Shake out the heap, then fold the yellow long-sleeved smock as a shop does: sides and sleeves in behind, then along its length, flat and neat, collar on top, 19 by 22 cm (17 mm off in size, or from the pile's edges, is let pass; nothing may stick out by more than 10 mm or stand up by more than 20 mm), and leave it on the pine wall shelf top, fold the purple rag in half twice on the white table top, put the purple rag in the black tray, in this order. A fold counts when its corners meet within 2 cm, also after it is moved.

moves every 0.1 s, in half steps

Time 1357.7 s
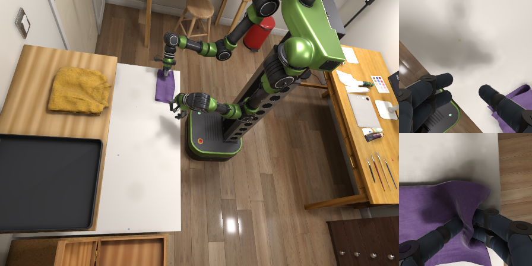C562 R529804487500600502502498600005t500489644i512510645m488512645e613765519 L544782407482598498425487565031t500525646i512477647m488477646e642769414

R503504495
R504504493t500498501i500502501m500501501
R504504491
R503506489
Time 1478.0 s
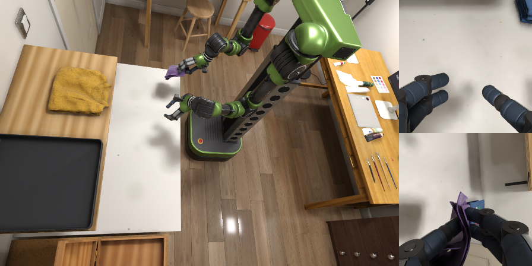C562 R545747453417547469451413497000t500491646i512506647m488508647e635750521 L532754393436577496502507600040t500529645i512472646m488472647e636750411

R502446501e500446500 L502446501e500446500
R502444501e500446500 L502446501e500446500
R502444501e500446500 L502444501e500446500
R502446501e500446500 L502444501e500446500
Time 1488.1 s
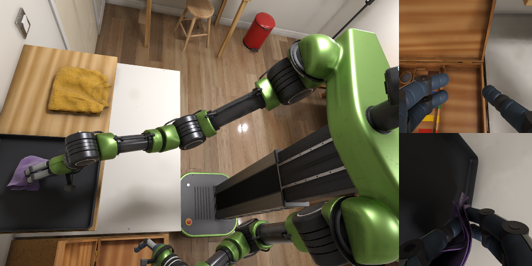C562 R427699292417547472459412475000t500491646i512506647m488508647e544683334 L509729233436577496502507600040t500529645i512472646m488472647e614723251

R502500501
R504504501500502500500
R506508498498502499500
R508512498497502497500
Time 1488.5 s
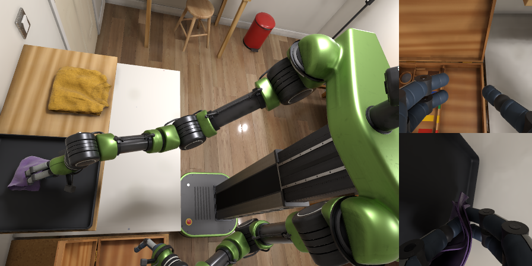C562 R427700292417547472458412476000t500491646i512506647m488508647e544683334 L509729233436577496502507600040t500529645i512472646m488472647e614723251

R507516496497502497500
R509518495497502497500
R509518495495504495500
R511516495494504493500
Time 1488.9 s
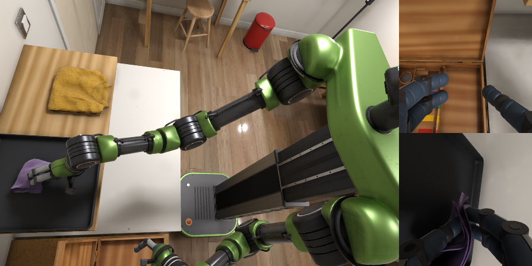C562 R428703291417549472456413478000t500491646i512506647m488508647e544684334 L509729233436577496502507600040t500529645i512472646m488472647e614723251

R510516493493504491500
R512516490493504491500
R512514490493506491500
R512514490493506491500
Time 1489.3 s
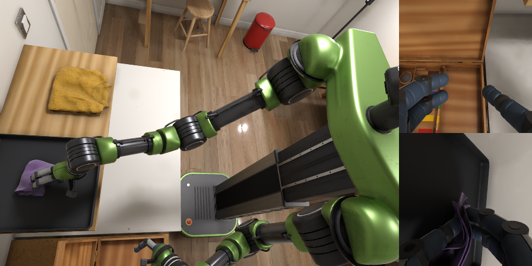C562 R430706289419552473451414483000t500491646i512506647m488508647e544683334 L509729233436577496502507600040t500529645i512472646m488472647e614723251

R512514490493506491500
R512514490493504491500
R510514491493504491500
R510516493493506491500
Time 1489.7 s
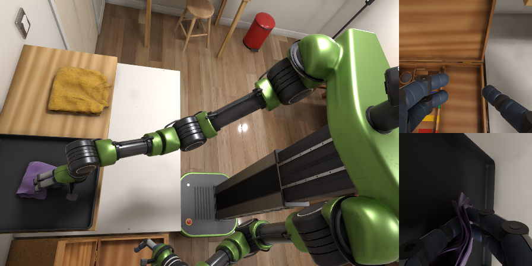C562 R431709287421555473447416487000t500491646i512506647m488508647e544683333 L509729233436577496502507600040t500529645i512472646m488472647e614723251

R510516493495506489500
R509516493495506489500
R508516492493506490500
R507516494493508490500
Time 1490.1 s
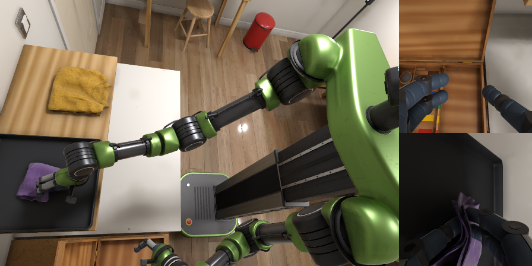C562 R432712285423559474441420492000t500491646i512506647m488508647e543682332 L509729233436577496502507600040t500529645i512472646m488472647e614723251

R507514494493506491500
R507512496495506491500
R505508496
R504504499
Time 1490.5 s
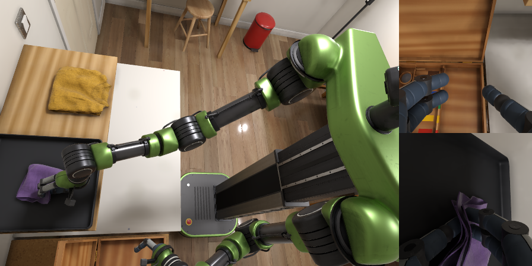C562 R433715284425561475437422496000t500491646i512506647m488508647e543680332 L509729233436577496502507600040t500529645i512472646m488472647e614723251

hold
hold
R503498503
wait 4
R504498505
hold
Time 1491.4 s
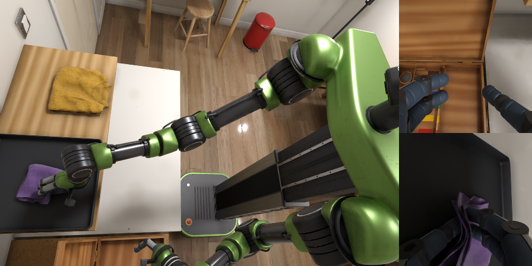C562 R433715284425562475437422496000t500491646i512506647m488508647e542680332 L509729233436577496502507600040t500529645i512472646m488472647e614723251

hold
hold
R501496502t500531481
R501494502t500522487i500484491m500482491
R499492502t500505496i500499497m500498497
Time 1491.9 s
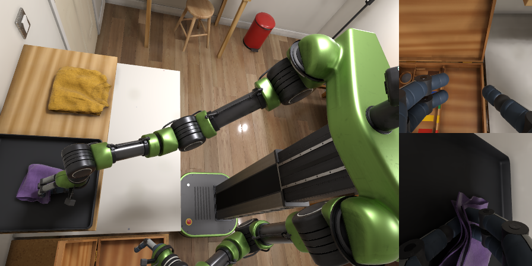C562 R433715285425562475437422496000t500491646i512507647m488508647e542680332 L509729233436577496502507600040t500529645i512472646m488472647e614723251

R499492502t500492499i500510499m500509499
R499492502t500490501i500512500m500511500
R499492502t500488501i500512500m500511500
R499492502t500494501i500506501m500505501
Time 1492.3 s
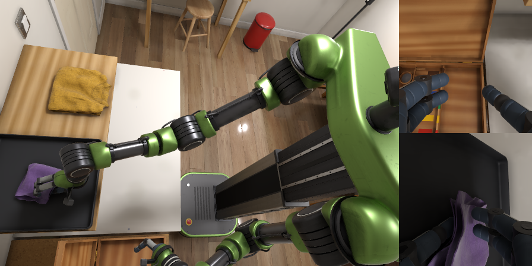C562 R432714285425562475437422496018t500482646i512517646m488517647e542679332 L509729233436577496502507600040t500529645i512472646m488472647e614723251

R499492502t500499500i500501500m500501500
R499494502
hold
Ri500499500
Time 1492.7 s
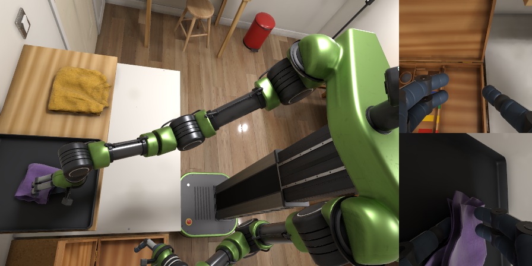C562 R431713285425562475437422496021t500480646i512519646m488519647e541678332 L509729233436577496502507600040t500529645i512472646m488472647e614723251

R503498503
R507500502
R513500503
R521498502
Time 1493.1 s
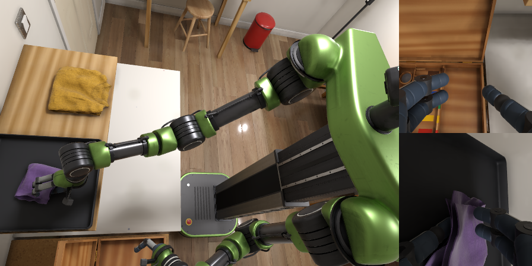C562 R432713285425561475437422496020t500481646i512518646m488519647e541678332 L509729233436577496502507600040t500529645i512472646m488472647e614723251

R530498502
R534498503
R536498502
R536498502
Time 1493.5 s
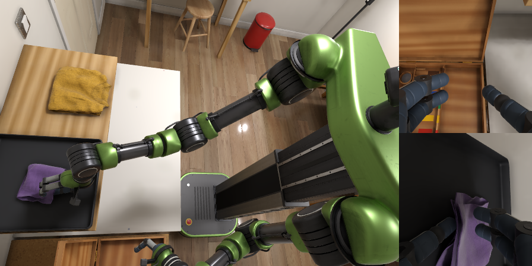C562 R437713285425561475437422496020t500481645i512518646m488519647e545683332 L509729233436577496502507600040t500529645i512472646m488472647e614723251

R534498503
R530498502
R523500502
hold
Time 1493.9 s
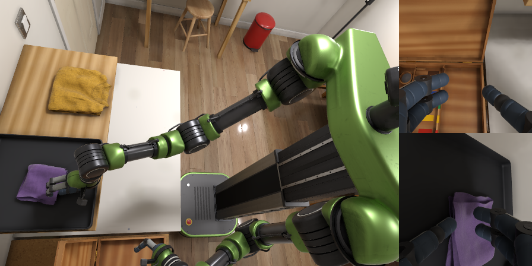C562 R442713285425562475437422496020t500481645i512518646m488519647e548688333 L509729233436577496502507600040t500529645i512472646m488472647e614723251

hold
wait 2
R503492503498500501500t500499500i500501500m500501500 Lt500509500i500491501m500491500
R503484503 Lt500517500i500483501m500483500
R505470505497500505500 Lt500518500i500482500m500482500
